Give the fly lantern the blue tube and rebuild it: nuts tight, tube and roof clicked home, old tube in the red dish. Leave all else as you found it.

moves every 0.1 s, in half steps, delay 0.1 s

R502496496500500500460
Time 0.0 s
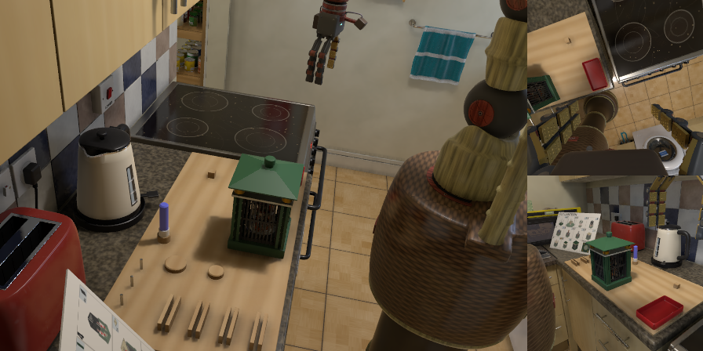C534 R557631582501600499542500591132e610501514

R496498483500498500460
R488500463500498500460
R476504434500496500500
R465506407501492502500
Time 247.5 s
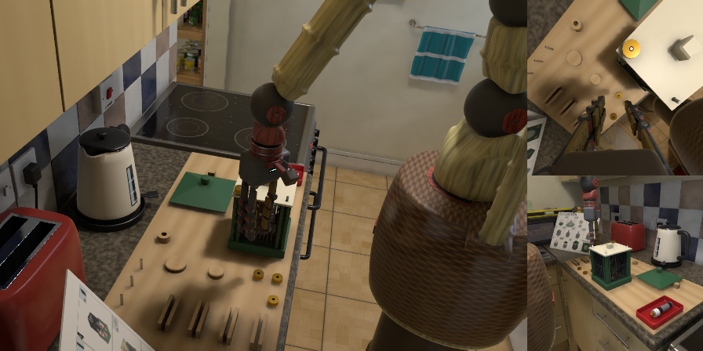C534 R517672457501600500572499570040e576516469

R523582497498412501500
R516570497500442500500
R508554501500474500500
R504528502
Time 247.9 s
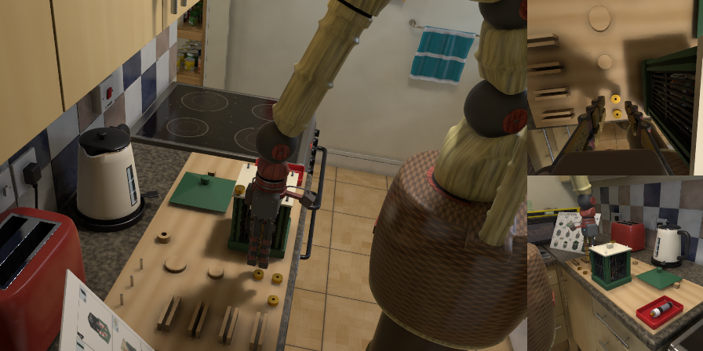C534 R521690456501600500520500598040e567526467

R504508502
R504496502500500503500
hold
hold
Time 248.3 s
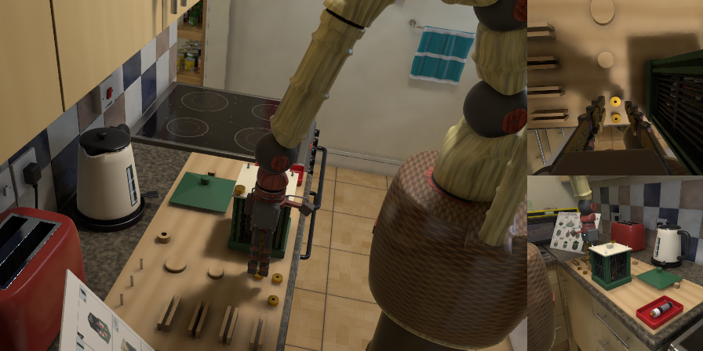C534 R522694456500600500517500599040e565529466

hold
hold
hold
R501512502
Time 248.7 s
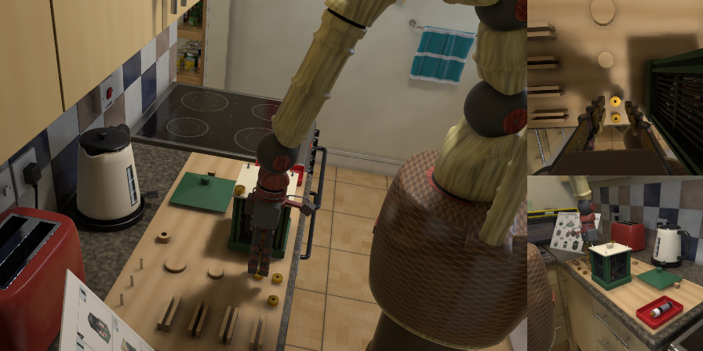C534 R522694456500600500517500599040e565529466

R503528500
R504538502
R501532502
R501518502
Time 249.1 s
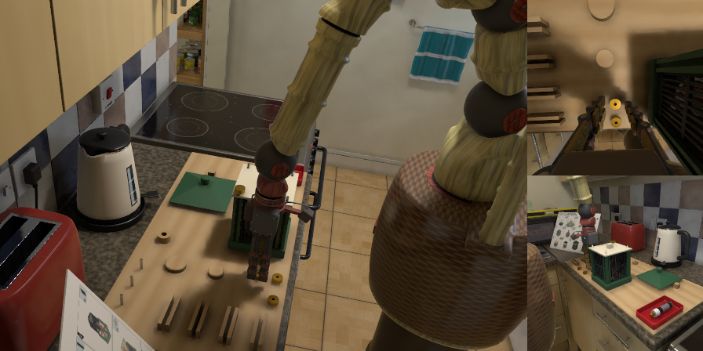C534 R521699456500600500517500599040e562533465

hold
R506496501
R506496501500500500472
hold
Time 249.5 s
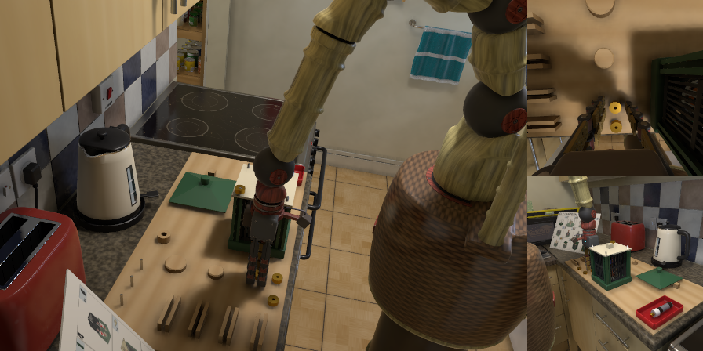C534 R521702456500600500517500599040e561535465

hold
hold
hold
hold
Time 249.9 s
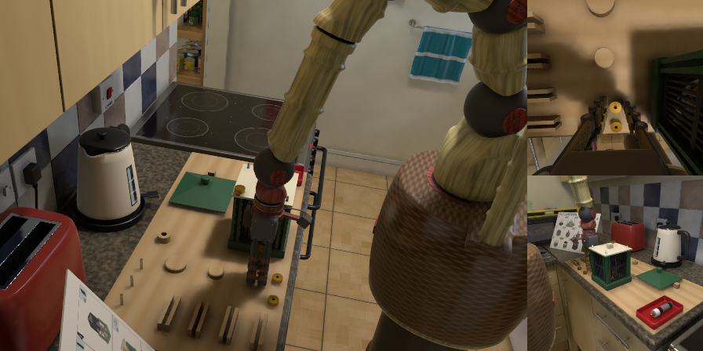C534 R521702456500600500517500599030e561535465

hold
hold
hold
hold
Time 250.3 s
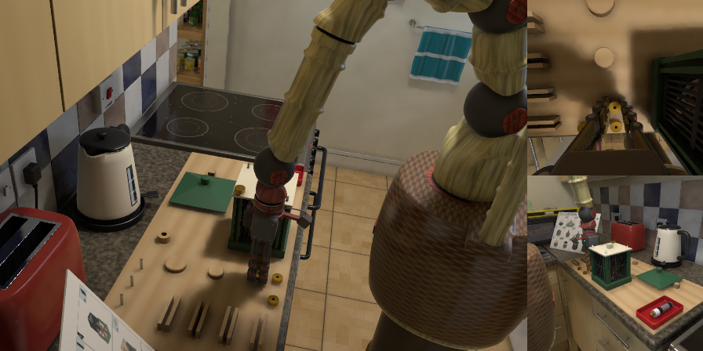C534 R521702456500600500517500599022e561535465

hold
hold
R504480502500486500500
R504458502500470500500
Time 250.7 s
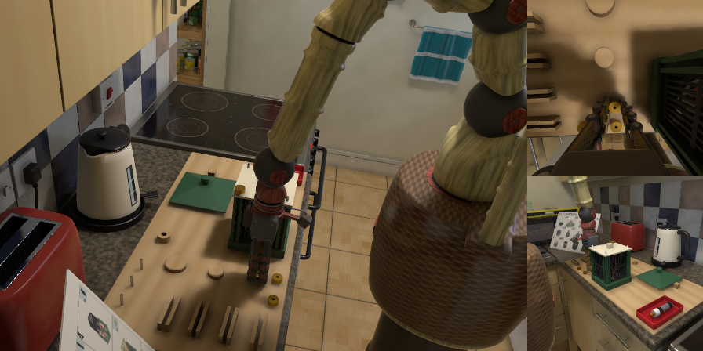C534 R521702456500600500517500599022e561535465

R504428502500448500500
R506408501500430500500
R508392501500418500500
R513386500500414500500
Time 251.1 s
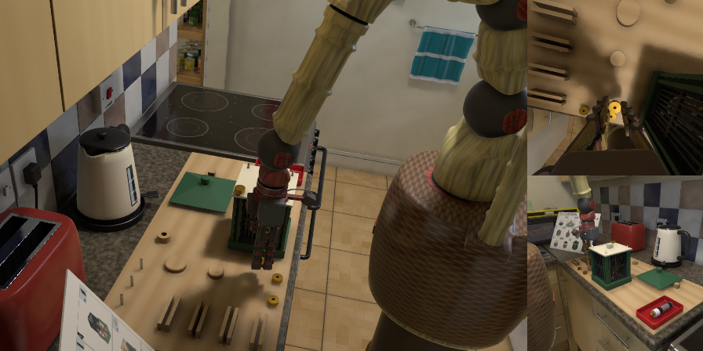C534 R522689456500600500482500598022e568526467

R513384500502410499500
R513386503502408499500
R514386507502406499500
R516392516502404499500
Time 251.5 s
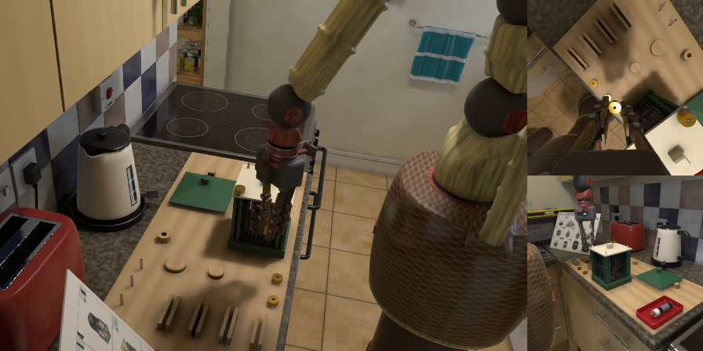C534 R524666456500600500427500568022e584511470

R520414543503400500500
R526442572500398500500
R529472595500402500500
R530490608503406500500
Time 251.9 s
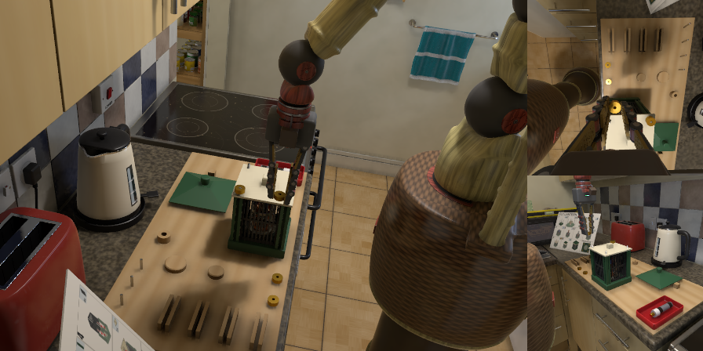C534 R528649464500600499400500504022e599502476

R531500612503410500500
R531500609503410500500
R530500605506414501500
R529500598506420501500
